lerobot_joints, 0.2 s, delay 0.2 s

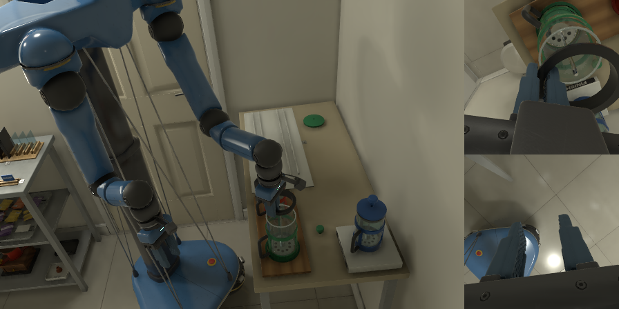R joints 15 -9 132 0 -106 160, 401 -300 216, 28 -8 -96, 7 -99 10, 39. L joints -26 39 70 0 -110 -155, 593 -34 245, 0 0 -100, 1 100 0, 11. Torso joints 845. Base. Camera 1020 -719 1136, -48 61 -63, 83 54 -12
{"right_j1.pos": 14.6, "right_j2.pos": -8.9, "right_j3.pos": 131.8, "right_j4.pos": -0.3, "right_j5.pos": -106.0, "right_j6.pos": 160.2, "right_grip.pos": 42, "left_j1.pos": -26.0, "left_j2.pos": 39.5, "left_j3.pos": 70.2, "left_j4.pos": -0.2, "left_j5.pos": -109.7, "left_j6.pos": -154.8, "left_grip.pos": 12, "t1.pos": 845.0, "forward.pos": 0.0, "left.pos": 0.0, "turn_left.pos": 0.0}

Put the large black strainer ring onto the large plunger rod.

{"right_j1.pos": 14.6, "right_j2.pos": -8.9, "right_j3.pos": 131.8, "right_j4.pos": -0.2, "right_j5.pos": -106.0, "right_j6.pos": 160.2, "right_grip.pos": 42, "left_j1.pos": -25.1, "left_j2.pos": 42.2, "left_j3.pos": 58.6, "left_j4.pos": 2.1, "left_j5.pos": -105.8, "left_j6.pos": -155.2, "left_grip.pos": 8, "t1.pos": 845.0, "forward.pos": 0.0, "left.pos": 0.0, "turn_left.pos": 0.0}
